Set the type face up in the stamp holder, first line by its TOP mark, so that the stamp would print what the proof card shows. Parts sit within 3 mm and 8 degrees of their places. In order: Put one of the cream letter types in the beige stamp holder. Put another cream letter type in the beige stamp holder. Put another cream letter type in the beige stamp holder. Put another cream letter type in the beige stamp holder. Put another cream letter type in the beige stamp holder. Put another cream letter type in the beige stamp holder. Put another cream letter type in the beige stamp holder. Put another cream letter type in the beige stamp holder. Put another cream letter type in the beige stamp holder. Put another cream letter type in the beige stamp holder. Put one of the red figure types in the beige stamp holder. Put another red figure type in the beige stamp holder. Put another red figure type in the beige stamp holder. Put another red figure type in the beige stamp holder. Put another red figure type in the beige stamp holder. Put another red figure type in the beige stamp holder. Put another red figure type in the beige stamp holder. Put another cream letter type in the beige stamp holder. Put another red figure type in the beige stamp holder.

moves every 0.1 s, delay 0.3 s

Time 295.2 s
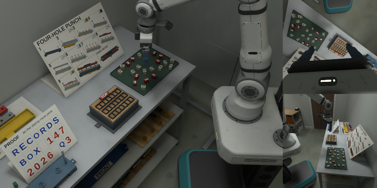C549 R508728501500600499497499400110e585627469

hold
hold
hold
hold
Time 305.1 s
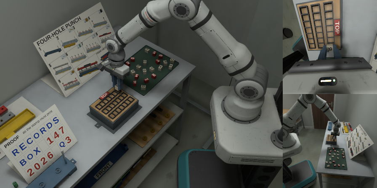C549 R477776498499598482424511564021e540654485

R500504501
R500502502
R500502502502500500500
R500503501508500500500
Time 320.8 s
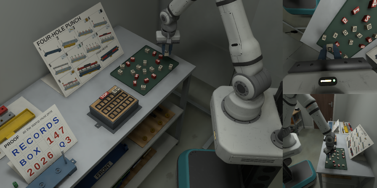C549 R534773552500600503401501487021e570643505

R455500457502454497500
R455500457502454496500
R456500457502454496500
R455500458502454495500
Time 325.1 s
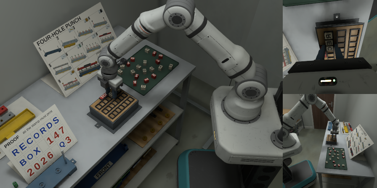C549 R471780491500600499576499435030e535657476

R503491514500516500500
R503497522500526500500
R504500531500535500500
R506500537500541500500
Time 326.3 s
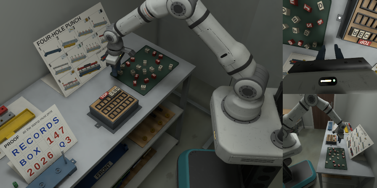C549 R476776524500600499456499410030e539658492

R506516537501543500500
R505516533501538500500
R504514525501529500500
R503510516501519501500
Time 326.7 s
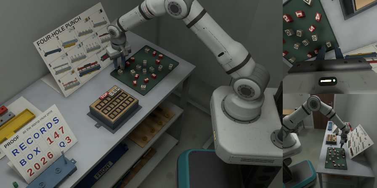C549 R478782541500600499409500458030e539665501

R502505508501510501500
R501502503500504500500
hold
R500500500
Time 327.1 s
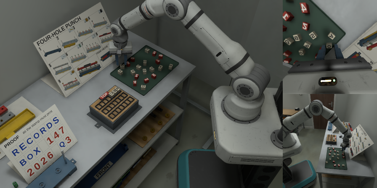C549 R480788551500600500400500495030e538671508

hold
hold
R501503499500501500500
R502507498500502500500
R501512498
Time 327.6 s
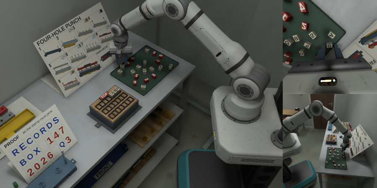C549 R480788551500600500400500497030e538672509

R500513499500501500500
R500511499
R501507500
R501503500
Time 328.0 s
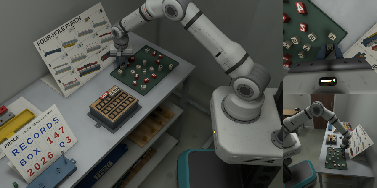C549 R480792551500600500400500499030e537673509

hold
R500499500500500500470
hold
hold
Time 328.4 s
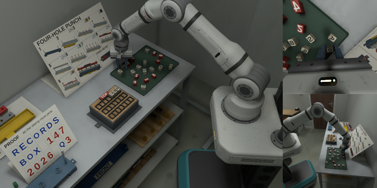C549 R480795551500600500400500499030e536675510

hold
hold
hold
hold
hold
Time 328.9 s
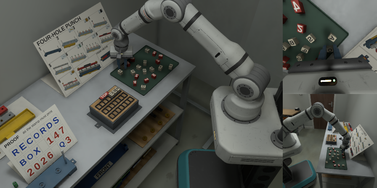C549 R480794551500600500400500499021e536675510

R500497500
R500491500
R500479499500499500500
R500467497500497500500
R499460491501491500500
R497460484501482500500
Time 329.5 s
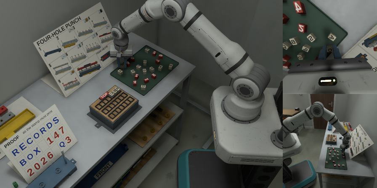C549 R480792551500600500400500499021e537674509

R495470475502472499500
R493482467502463498500
R492492462503458498500
R492497460503455498500
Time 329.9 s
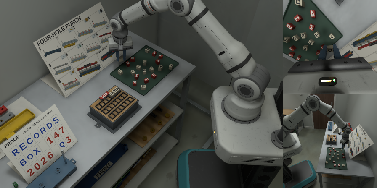C549 R479775546500600501402500479021e541664504

R492499459502455497500
R492500460502455496500
R492500460503455496500
R493499459503454496500
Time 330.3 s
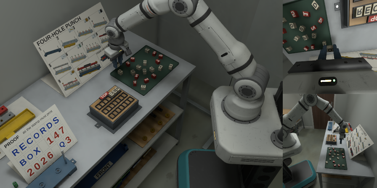C549 R476772529500600506435505424021e541657494

R492499459502454495500
R492500460502455494500
R492500461503456494500
R493499462503458494500
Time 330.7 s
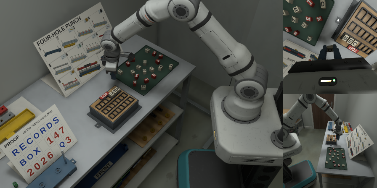C549 R473772511501599511499511401021e539655483

R495500467502464495500
R496502475501473495500
R497507485500483497500
R498511493500492499500
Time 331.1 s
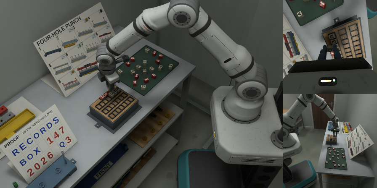C549 R469772494501599515560512421021e537654473

R500511498500497500500
R500508500
R500504500
hold
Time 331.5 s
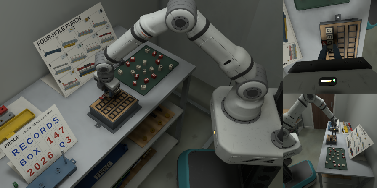C549 R468776489501599516576510436021e535655469

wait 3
R500501500
R500503500
R500504499
R501503498
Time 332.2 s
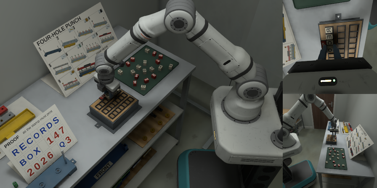C549 R468777489501599516576510436021e534656469

R501503498498500500500
R500504499494500500500
R501506501490500500500
R501508502489500501500
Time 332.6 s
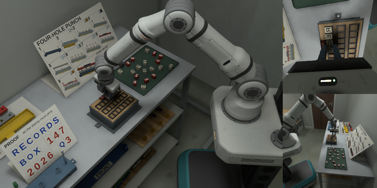C549 R468778488501599516576510436021e534657469

R500500500500500500500
hold
R499501498503500500500
hold
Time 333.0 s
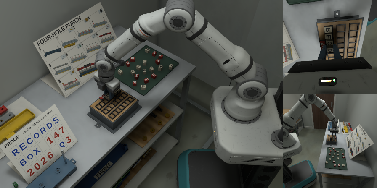C549 R468778488500600504576503436021e534657473

hold
hold
hold
R500500501501500500500
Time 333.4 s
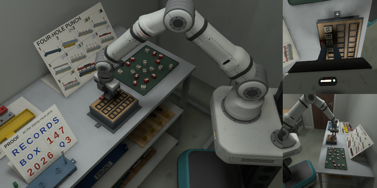C549 R468778488501600509576505436021e534657471

R500499501502500500500
R501498501503500500500
R501497501505500500500
R500497501505500500500
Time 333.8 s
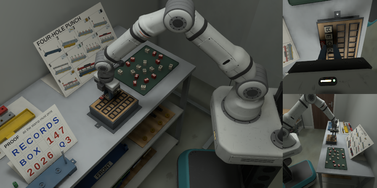C549 R468778488501600510576505436021e534657471

hold
R501500501501500500500
hold
hold
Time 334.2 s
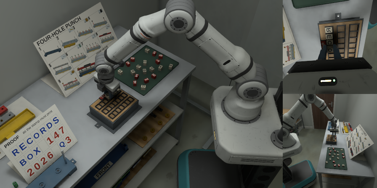C549 R468777488501599516576509436021e534656469

hold
R500501500
R500503500
R501504499
R501503498
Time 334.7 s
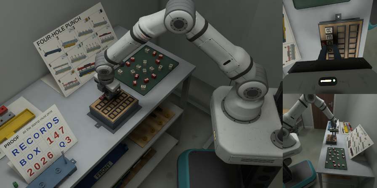C549 R468777489501599517576510436021e534656469

R501503497498500500500
R500505499493500501500
R501506501490500501500
R502508502489500500500
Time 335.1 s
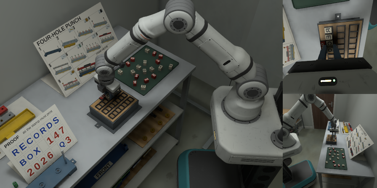C549 R468778488501599517576510436021e534657469

R501510501490500500500
R499500499503500500500
hold
hold
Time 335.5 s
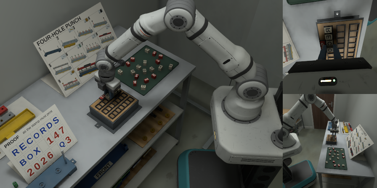C549 R468778488500600505576503436021e534657473

hold
hold
hold
R501500501501500500500
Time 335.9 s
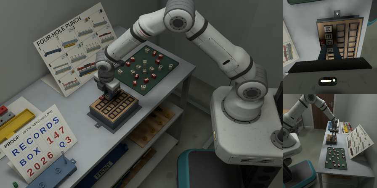C549 R468778488500600507577505436021e534657472

R501500501502500500500
R501499500504500500500
R501498501506500500500
R500497501506500500500
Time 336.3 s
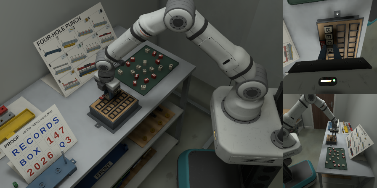C549 R468778488500600508576505436021e534656471

R500498500
R500499500502500500500
hold
hold
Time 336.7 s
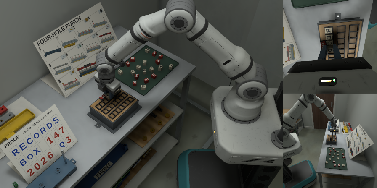C549 R468777489500599515576510436021e535656469

hold
R500501500
R500503500499500499500
R500504499
R500503498
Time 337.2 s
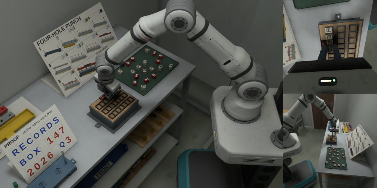C549 R468777489500599517576511436021e535656469

R500503498498500500500
R500505499493500501500
R501506501490500501500
R501508502489500501500
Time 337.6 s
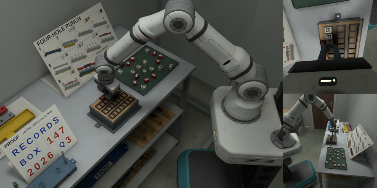C549 R468778488501599516577509436021e534657469

R501509502491500500500
R500500499504500500500
hold
R499501498
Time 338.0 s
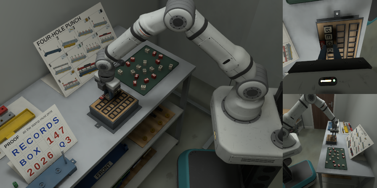C549 R468778488500600504576502436021e534657473

hold
hold
hold
R501499500501500500500
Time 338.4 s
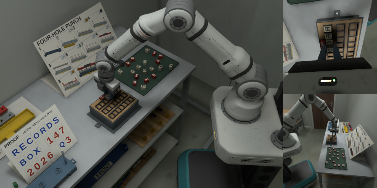C549 R468778488500600507577505436021e534657471

R501499501502500499500
R500497501504500499500
R500496501506500500500
R501496501506500500500
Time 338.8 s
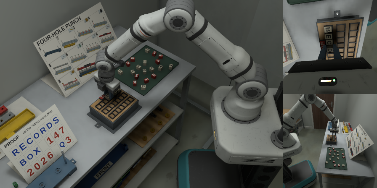C549 R468778488500600508577505436021e534657471

hold
R500499500
R500500500501500500500
hold
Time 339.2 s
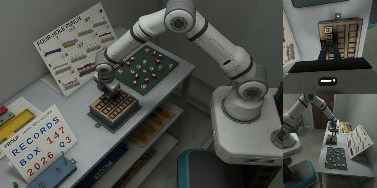C549 R468777488501599515577509436021e534656469

R500500500
R500499500
R500495500
R501490500
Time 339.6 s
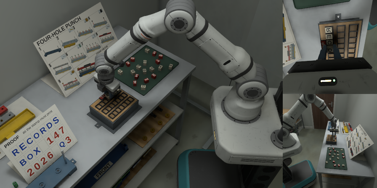C549 R468777488501599517577510437021e534656469

R504488501
R509489501
R517493502
R524497502
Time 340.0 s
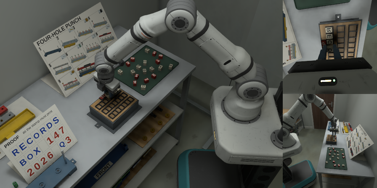C549 R468775488501599517577510437021e535655469

R525499503
R523501502
R516507501
R508511501
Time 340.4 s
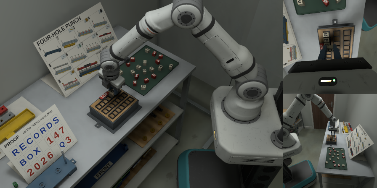C549 R475772489501599517577510437021e540650469

R503512500
R501508500
hold
R500501500
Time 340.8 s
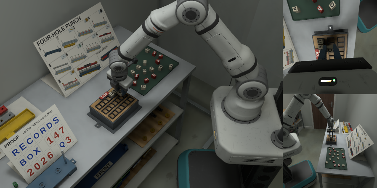C549 R482774490501599517577510437021e543648469

hold
hold
hold
R500501500
